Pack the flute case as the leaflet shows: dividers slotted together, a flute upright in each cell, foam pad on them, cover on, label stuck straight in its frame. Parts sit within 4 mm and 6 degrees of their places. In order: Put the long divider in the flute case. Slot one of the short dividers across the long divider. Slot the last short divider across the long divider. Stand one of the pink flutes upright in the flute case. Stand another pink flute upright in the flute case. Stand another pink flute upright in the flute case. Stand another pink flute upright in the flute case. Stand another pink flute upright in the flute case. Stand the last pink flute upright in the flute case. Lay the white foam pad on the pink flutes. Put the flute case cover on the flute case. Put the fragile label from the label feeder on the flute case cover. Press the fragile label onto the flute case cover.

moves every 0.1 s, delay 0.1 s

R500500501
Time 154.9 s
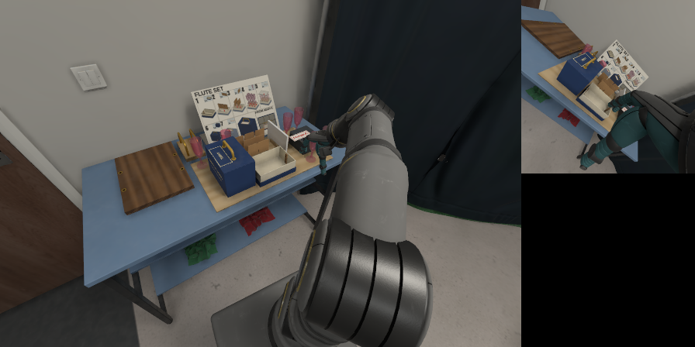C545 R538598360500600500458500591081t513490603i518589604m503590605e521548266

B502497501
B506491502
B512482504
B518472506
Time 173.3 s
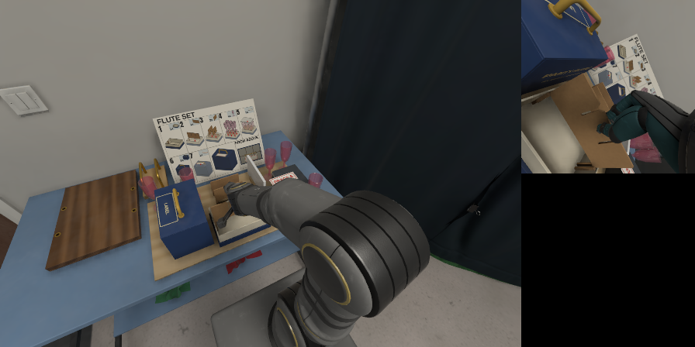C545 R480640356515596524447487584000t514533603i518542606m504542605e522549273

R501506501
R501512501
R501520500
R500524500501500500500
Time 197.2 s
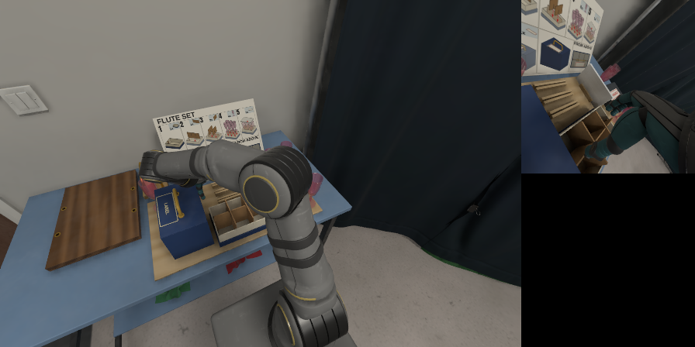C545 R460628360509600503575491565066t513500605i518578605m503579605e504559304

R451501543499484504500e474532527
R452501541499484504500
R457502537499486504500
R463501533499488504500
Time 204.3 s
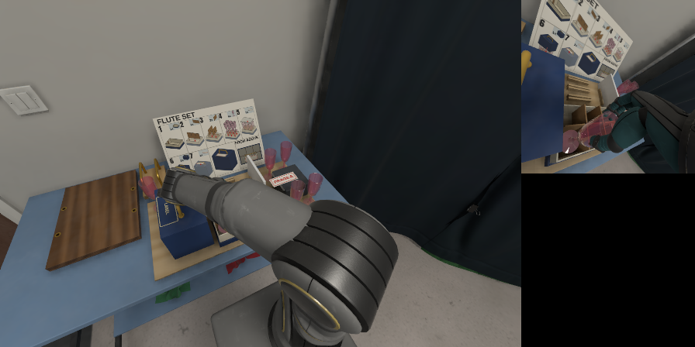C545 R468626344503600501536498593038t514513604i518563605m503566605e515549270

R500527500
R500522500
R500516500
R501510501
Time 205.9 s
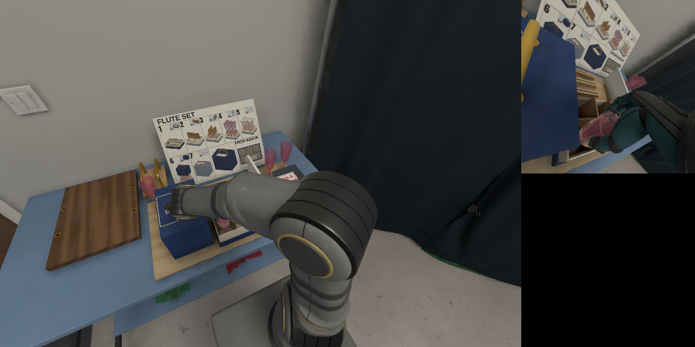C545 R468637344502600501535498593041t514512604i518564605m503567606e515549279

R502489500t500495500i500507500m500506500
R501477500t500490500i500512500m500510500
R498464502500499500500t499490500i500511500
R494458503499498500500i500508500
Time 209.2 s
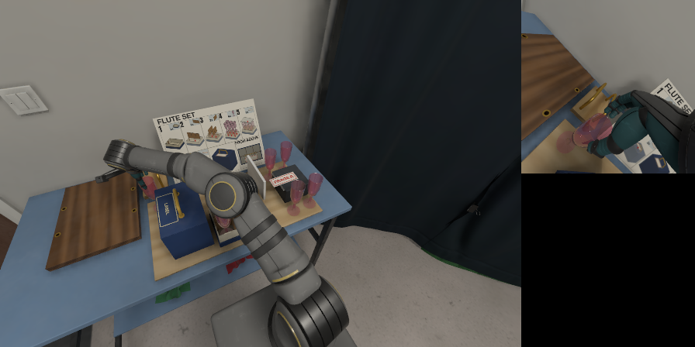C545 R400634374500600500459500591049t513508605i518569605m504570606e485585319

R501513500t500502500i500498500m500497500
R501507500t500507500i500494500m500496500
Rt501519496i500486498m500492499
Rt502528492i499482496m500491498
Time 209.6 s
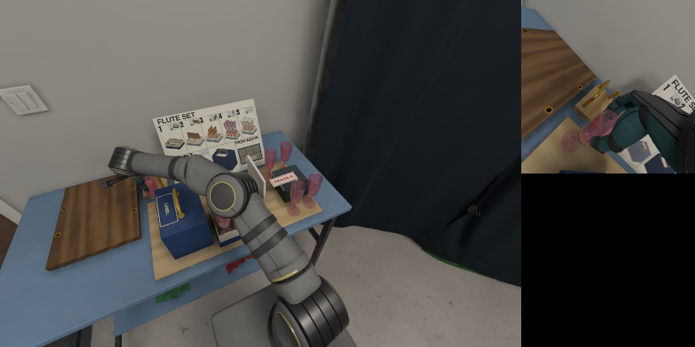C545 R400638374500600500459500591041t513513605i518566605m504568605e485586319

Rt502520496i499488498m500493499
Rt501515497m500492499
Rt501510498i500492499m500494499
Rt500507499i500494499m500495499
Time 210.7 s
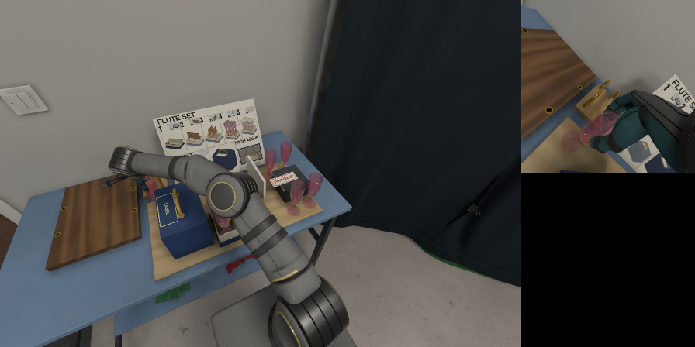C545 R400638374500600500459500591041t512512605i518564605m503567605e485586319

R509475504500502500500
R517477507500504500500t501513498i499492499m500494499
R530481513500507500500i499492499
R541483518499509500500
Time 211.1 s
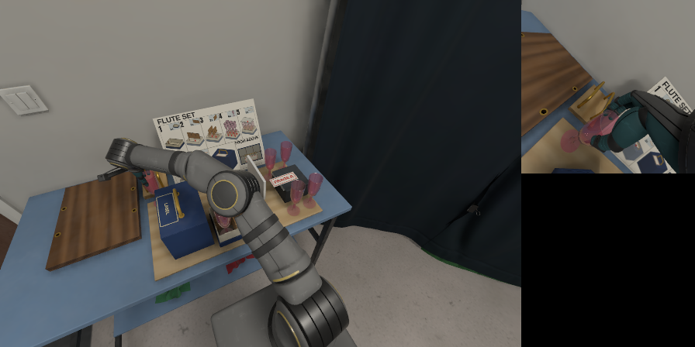C545 R402631375500600500461500592039t513514605i518564605m504567605e487583319

R552483523500512500500e534478505
R558482525500513500500
R561482526500514500500
R561481526499514500500
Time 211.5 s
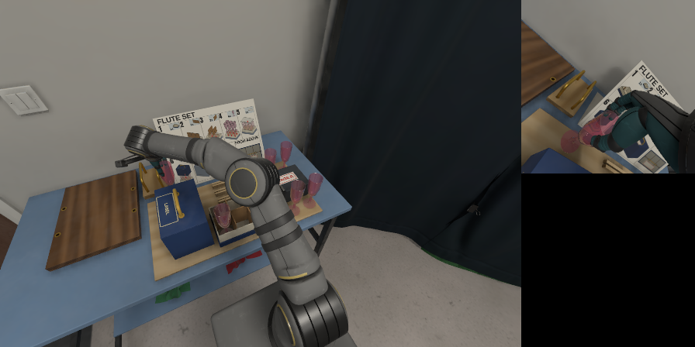C545 R418626382500600500473500596039t513514604i518564605m503567605e497575320

R559482524499515499500
R556483518500514499500
R549485506500514499500
R542486493500514500500e521480483
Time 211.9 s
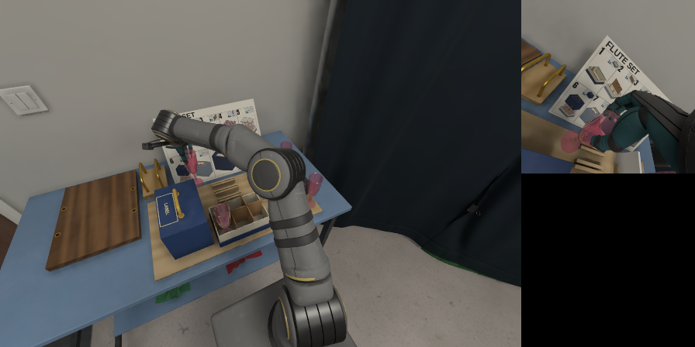C545 R438620390500600500490500599038t513514605i518564605m503567605e508569318

R534488475500516500500e518477475
R529489460500517500500
R526491447499518500500
R525493441499519499500
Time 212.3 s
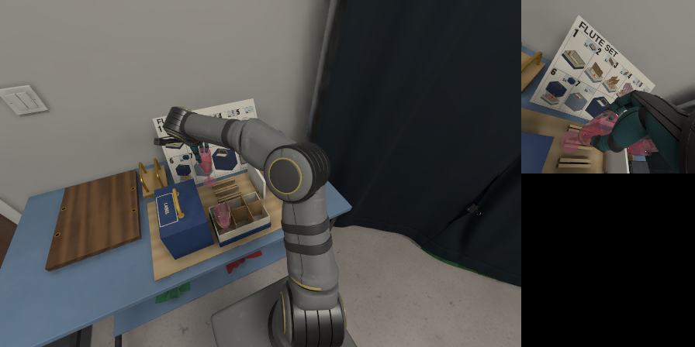C545 R451615383499600501508500600038t513514605i518564605m503567605e515560310

R523496443499518499500
R520499450499515499500
R516500463499511499500
R511500475499508500500
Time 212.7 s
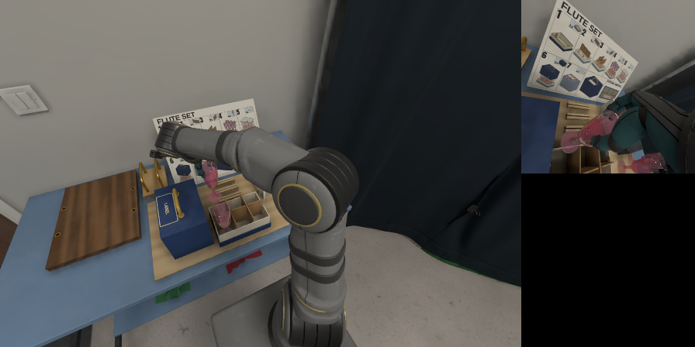C545 R459613364500600501528500596038t513514605i518564605m503567605e516552292

R506500486
hold
hold
hold
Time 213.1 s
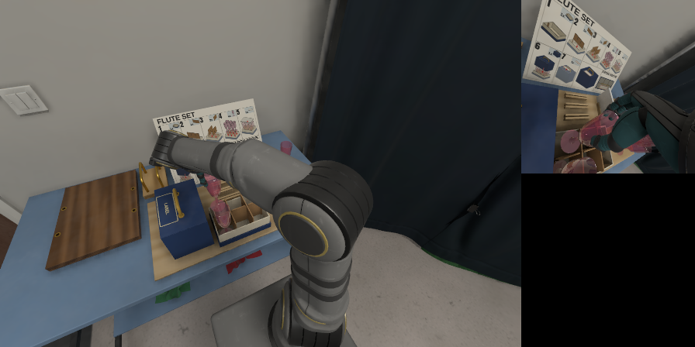C545 R462614357500600500535500594038t513514605i518564605m503567605e516550284

hold
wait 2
R499501501500500499500
R497502501
R497503502501500499500
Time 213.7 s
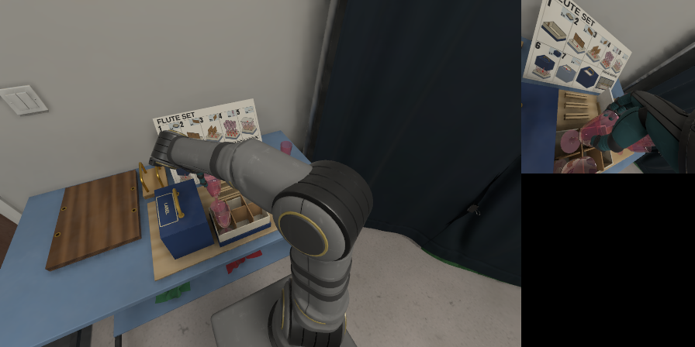C545 R462614357500600500535500594038t513514605i518564605m503567605e516550285

R497503501
R499505501
R500508500
R502511500
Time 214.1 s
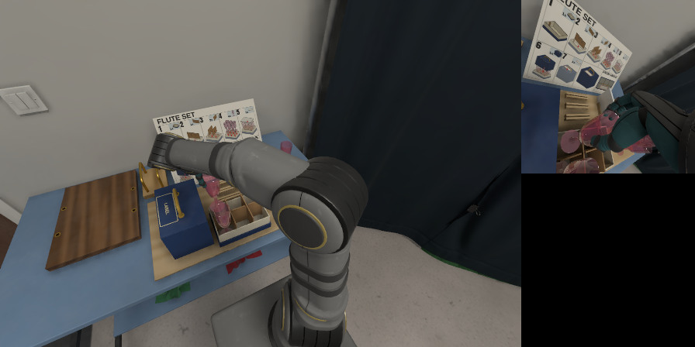C545 R461615357501600501535499594038t513514605i518564605m503567605e516550287

R503512500
R504512499
R504513499
R503514499
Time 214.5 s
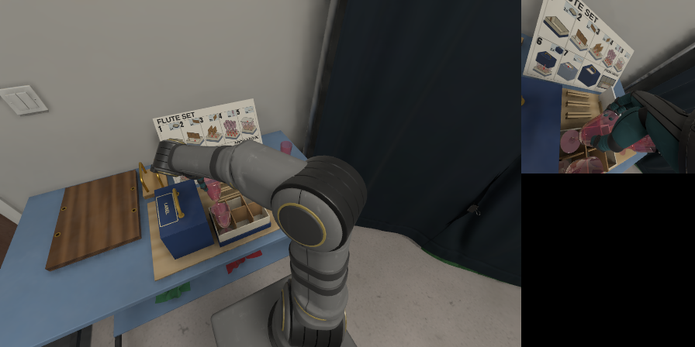C545 R462619357501600501535499594038t513514605i518564605m503567605e516550287

R501516500
R500521501
R500526501
R499529501t500513498
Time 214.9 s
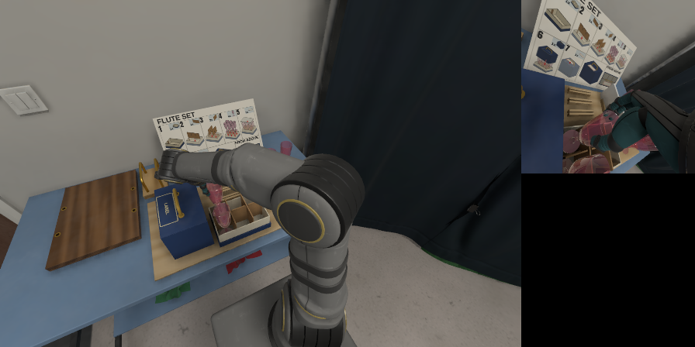C545 R462625357501600501535499594038t513514605i518564605m503567605e516551289

R500528501e500506520
R500522501
R501516501
R500509501
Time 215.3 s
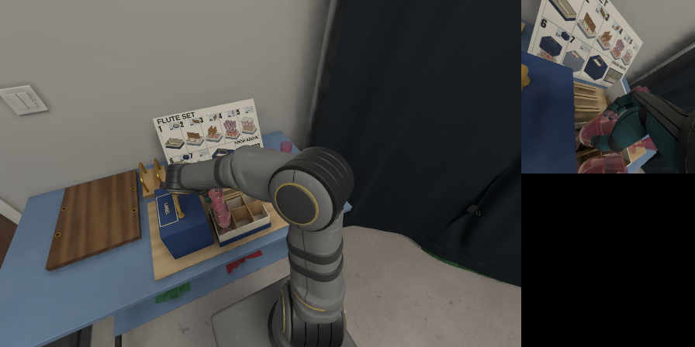C545 R462634357501600501535499594038t512514605i518564605m503567605e515553295

R500506501
hold
R500503500
hold
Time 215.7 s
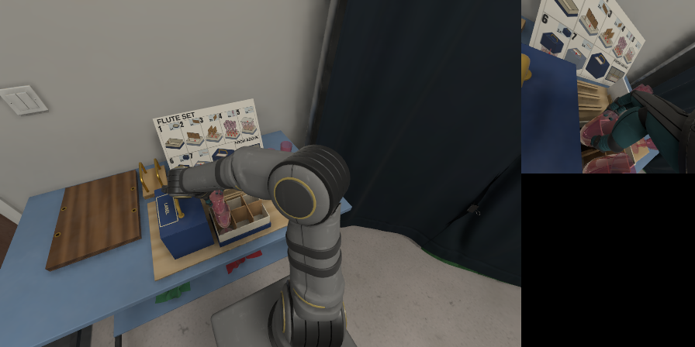C545 R462637357501600501535499594038t512514605i518564605m503567605e515554297

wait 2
Rt500506499i500496499m500497499
R501500500t501500500i500499500m500499500
Rt500499500i500501500m500501500
Rt500499500i500502500m500502500
R502500500t500499500i500503500m500503500
R503498500t500498500i500503500m500503500
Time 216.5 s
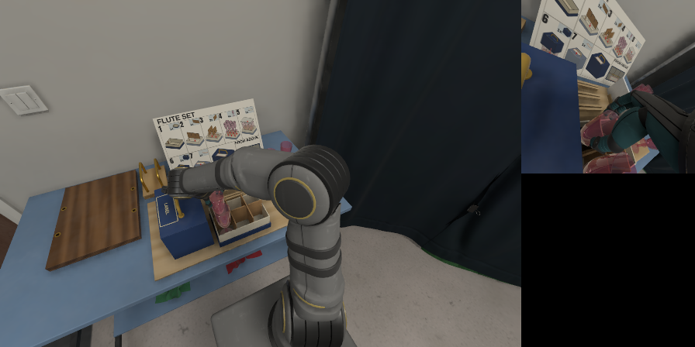C545 R462637357501600501535499594042t512512605i518566605m503569605e515554297

R502489500t500491500i500509500m500508500
R502478501t500487500i500513500m500513500
R502467503t500484500i500516500m500515500
R505462506m500509500
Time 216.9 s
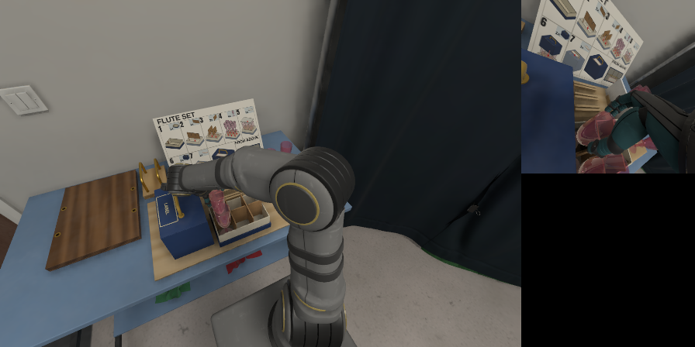C545 R462633357501600501535499594062t512503605i518576606m503579605e516553295

R510466512
R516475519
R525488530
R531497539
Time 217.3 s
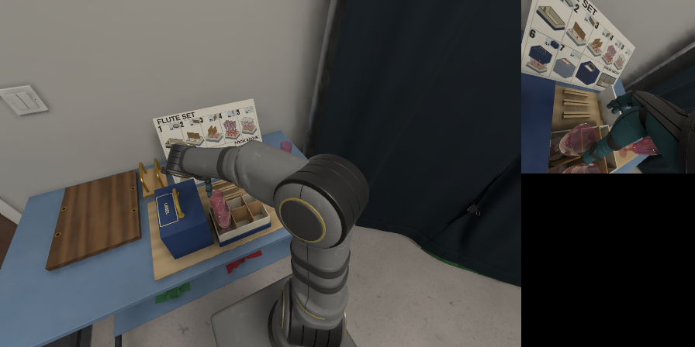C545 R466622361501600501535499594078t512494605i518585605m503585605e517551289

R538504546
R540507550
R542508551
R542508552500500500500e517511530
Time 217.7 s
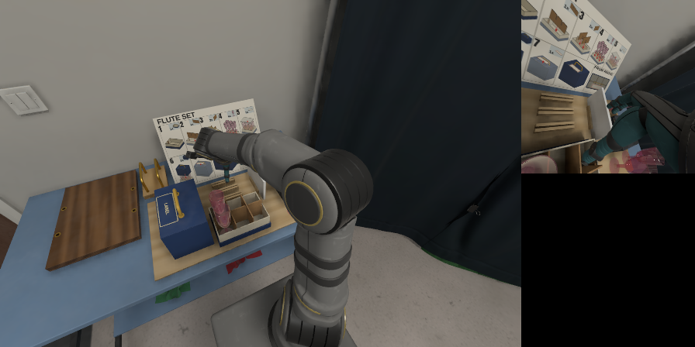C545 R479623377501600500535500594078t512494605i518585605m503585605e519552293

R543508552
R542509552
R542509551
R541508550
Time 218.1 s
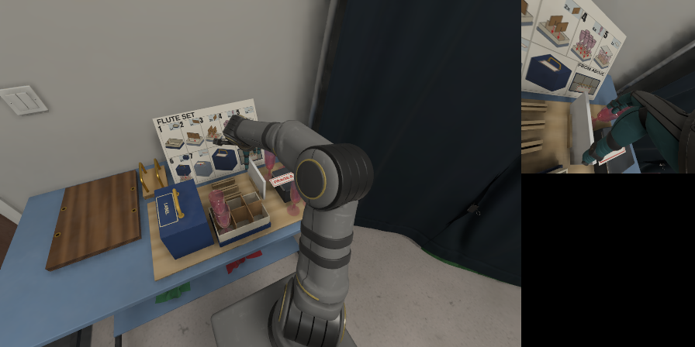C545 R493626395501600500535500594078t512494605i518585605m503585605e525556304

R538507545
R533506539501500501500
R524505529
R516503520
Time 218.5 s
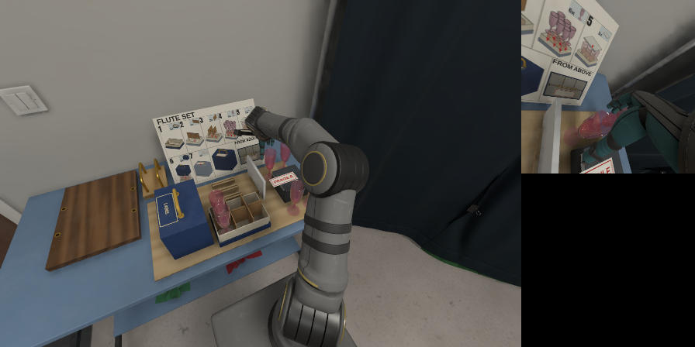C545 R506629410500600500535500594078t512494605i518585605m503585605e529563313

R508501511
hold
R501500501500500500500
hold
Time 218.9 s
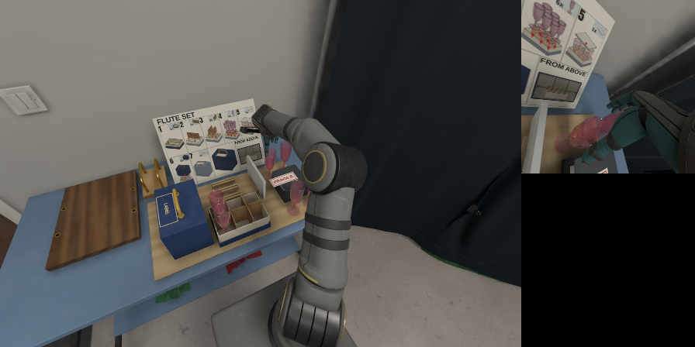C545 R509629413500600500535500594078t512494605i518585605m503585605e531566316

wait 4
R499499500
hold
hold
hold
R499506500t500502500i500497500m500498500
R500513500t500508500i500492500m500492500e503504504
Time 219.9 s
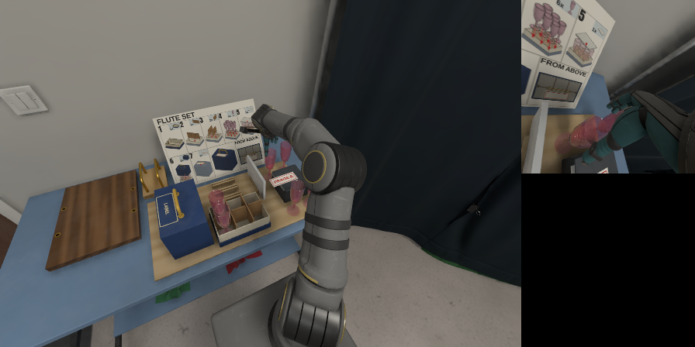C545 R509629413500600500535500594078t512494605i518585605m503585605e531566317

R500519500t500511500i500488500m500488500
R500521500t500510500i500489500m500488500
R500518500t500510500i500489500m500488500
R500513500t500503500i500498500m500499500
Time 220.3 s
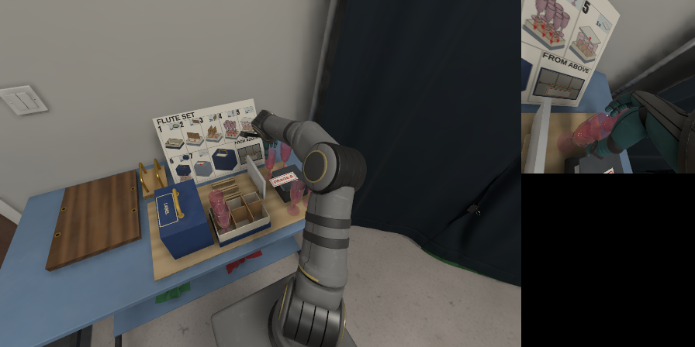C545 R509635413500600500535500594058t513504605i518574606m503574605e531567318

R500508500t501517498i500490499m500495499
Rt500502500i500498500m500497500
Rt500503500
Rt501511499i499491499m500496500
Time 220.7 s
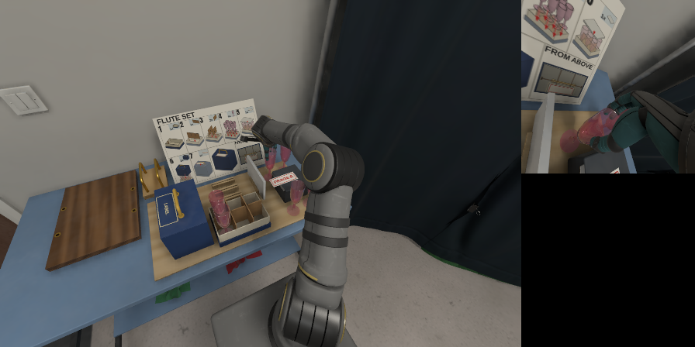C545 R508638413500600500535500594043t513512604i518567605m503569605e531568319

Rt502527493i499483496m501493498
Rt502529492i499482496m501492498
Rt502524494i500484497m501491498
Rt501515497i500488498m500493499
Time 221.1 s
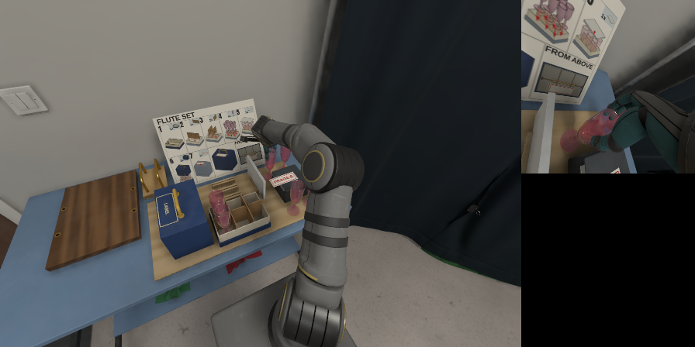C545 R508638413500600500535500594039t513514604i518565605m503567605e531568319

Rt501510498i500491499m500494499
Rt501508499i499493499m500496499
Rt501506500i499495500m500497500
Rt501505500i499496500m500498500
Rt501504500i500497500m500499500
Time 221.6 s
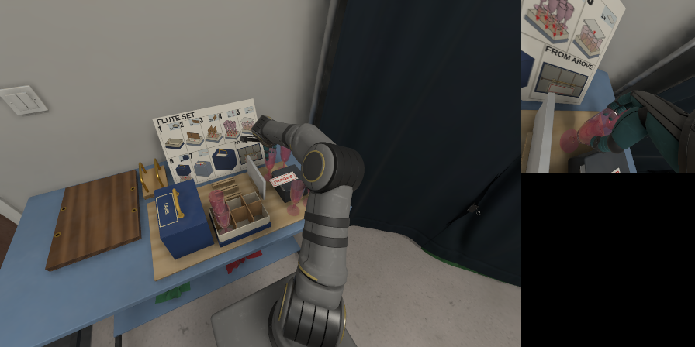C545 R508638413500600500535500594041t513512604i518565605m503566605e531568319

Rt500504500i500498500
Rt500503500
R500498500t500505500
R500489500t501510498i500495499m500497499
R500477500t501515498i499492499m500496499
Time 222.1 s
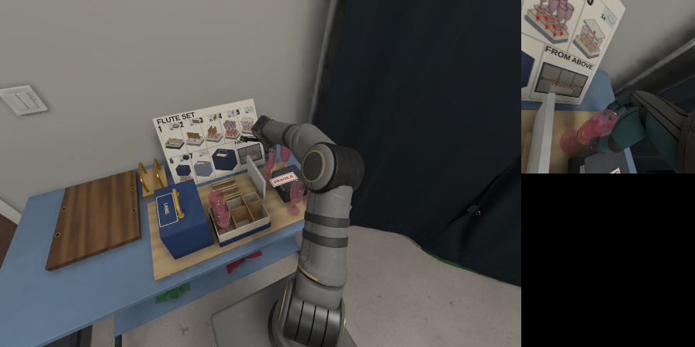C545 R508638413500600500535500594042t513511605i518565606m503567605e531568319

R501462500i499491499
R500451500m500495499
R499444497
R496442493e498490489
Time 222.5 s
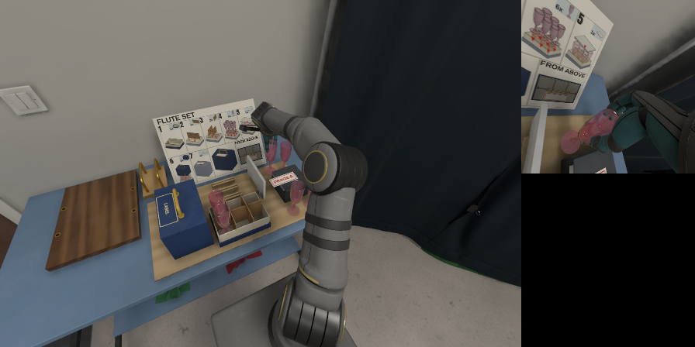C545 R508625413500600500535500594040t513513605i518565606m503567605e531566316

R491448486e497489486
R486458480
R480472470
R476483463
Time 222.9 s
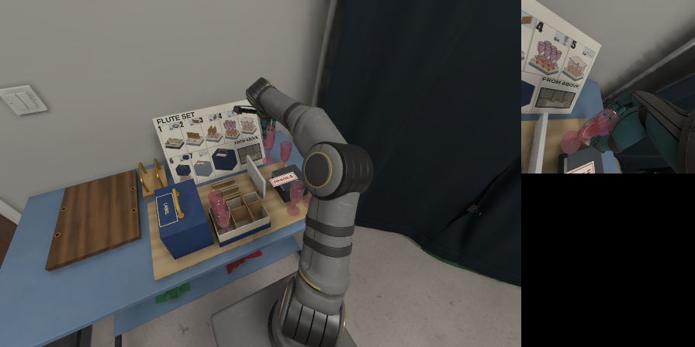C545 R505608408500600500535500594040t513513605i518565606m503567605e530561311

R471495455
R467504450
R466510447
R466512447
